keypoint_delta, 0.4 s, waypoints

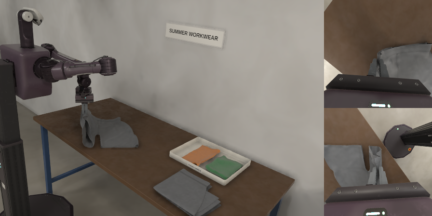R -448 721 1674, 0 100 0, -97 0 -25, 6. L -547 790 2034, 0 99 10, 100 0 0, 8. Base. Camera 1757, 3 36 93, 100 -8 0

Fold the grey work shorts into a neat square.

R496499500506499501497499499 L496499500497500500506500500 B499501500
